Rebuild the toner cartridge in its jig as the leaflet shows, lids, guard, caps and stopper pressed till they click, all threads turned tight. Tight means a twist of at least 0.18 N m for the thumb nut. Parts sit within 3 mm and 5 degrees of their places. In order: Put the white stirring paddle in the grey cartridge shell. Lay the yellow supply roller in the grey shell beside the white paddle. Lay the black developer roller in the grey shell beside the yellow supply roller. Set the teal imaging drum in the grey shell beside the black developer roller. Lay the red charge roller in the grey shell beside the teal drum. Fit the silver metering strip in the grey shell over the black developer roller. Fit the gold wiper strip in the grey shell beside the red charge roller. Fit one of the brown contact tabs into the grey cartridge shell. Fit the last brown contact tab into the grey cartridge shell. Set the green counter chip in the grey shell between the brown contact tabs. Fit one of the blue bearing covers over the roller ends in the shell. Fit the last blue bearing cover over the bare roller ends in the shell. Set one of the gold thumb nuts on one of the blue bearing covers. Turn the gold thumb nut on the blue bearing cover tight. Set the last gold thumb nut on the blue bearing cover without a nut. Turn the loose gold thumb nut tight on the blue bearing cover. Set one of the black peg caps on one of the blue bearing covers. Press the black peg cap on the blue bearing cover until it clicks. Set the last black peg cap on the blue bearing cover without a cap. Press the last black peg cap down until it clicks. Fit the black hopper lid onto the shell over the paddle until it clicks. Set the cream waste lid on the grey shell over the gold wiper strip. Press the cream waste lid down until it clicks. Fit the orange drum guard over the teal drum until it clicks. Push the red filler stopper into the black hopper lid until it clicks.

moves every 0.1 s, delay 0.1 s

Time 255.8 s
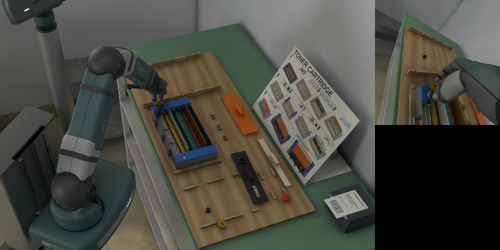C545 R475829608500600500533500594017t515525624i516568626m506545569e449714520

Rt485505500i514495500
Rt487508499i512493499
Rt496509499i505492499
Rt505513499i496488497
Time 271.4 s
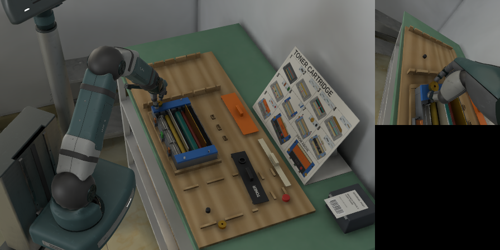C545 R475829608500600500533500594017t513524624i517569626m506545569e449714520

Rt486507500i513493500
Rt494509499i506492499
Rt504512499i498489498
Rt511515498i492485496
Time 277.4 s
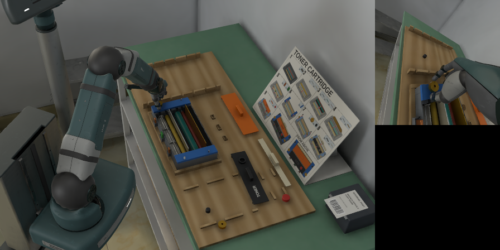C545 R475829608500600500533500594015t504526624i526566626m506545569e449714520

Rt502511499i500490498
Rt510515498i493486496
Rt513515497i492485494
Rt514509499i494488496
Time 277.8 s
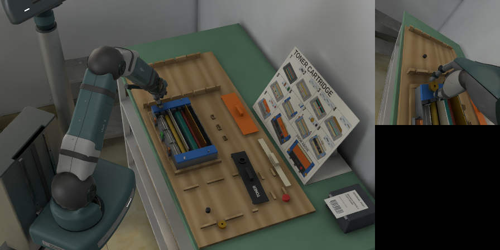C545 R475829608500600500533500594001t501535624i528558625m506545569e449714520

Ri494489496
Rt514510498
Rt513511497i493488495
Rt514513495
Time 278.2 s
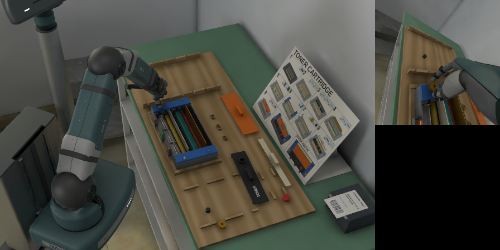C545 R475829608500600500533500594005t504532625i526560626m506545569e449714520

Rt514514495i494487494
Rt513515495i495486494
Rt512516494i496485494
hold
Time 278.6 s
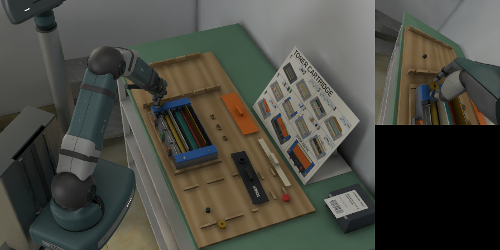C545 R475829608500600500533500594010t511529624i518563626m506545569e449714520

Rt502498500i498502500
Rt500495500i499505500
Rt499495500i501505500
Rt494497500i506502500
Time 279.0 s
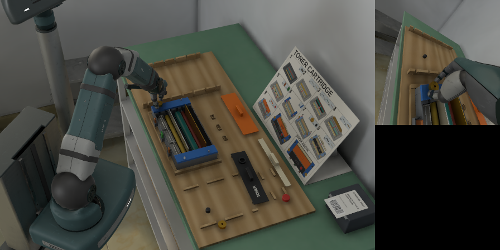C545 R475829608500600500533500594015t515526624i515567625m506545569e449714520

Rt488502500i511498500
Rt485506500i514494500
Rt489508500i511493500
Rt498510500i503491499
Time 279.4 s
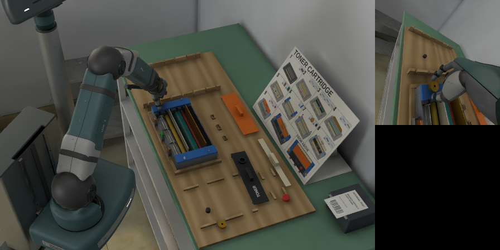C545 R475829608500600500533500594014t503526624i526566626m506545569e449714520

Rt507514499i495487497
Rt512516498i491484495
Rt514510499i493488496
hold
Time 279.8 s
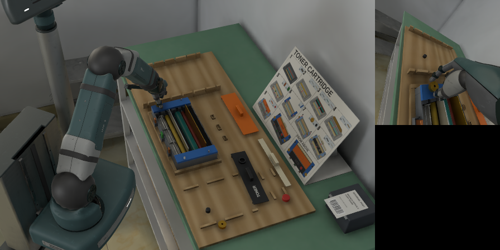C545 R475829608500600500533500594002t502535625i528558625m506545569e449714520

Rt513510497i494489495
Rt513511497
Rt514512496i494488494
Rt514513495i494487494
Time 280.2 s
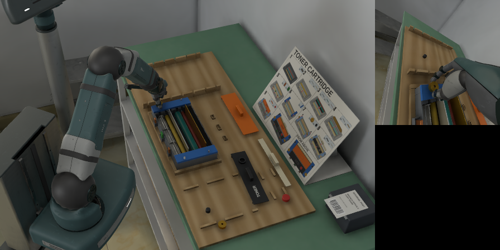C545 R475829608500600500533500594005t504532624i526560626m506545569e449714520

Rt514515495i494486495
Ri495485495
hold
Rt503499500i497501500
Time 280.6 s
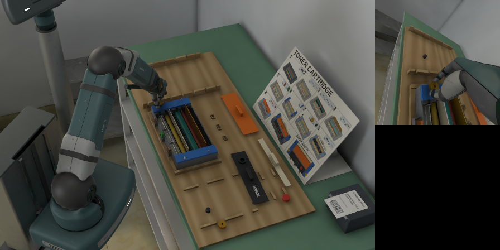C545 R475829608500600500533500594010t512529625i517564626m506545569e449714520

Rt502496500i499504500
Rt501495500i499505500
Rt497496499i503503499
Rt491500500i509500500
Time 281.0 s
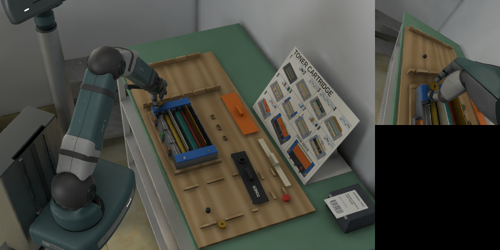C545 R475829608500600500533500594016t514525625i515568626m506545569e449714520

Rt486505500i514496500
Rt486508500i513493500
Rt493509499i506492499
Rt504512499i498489498
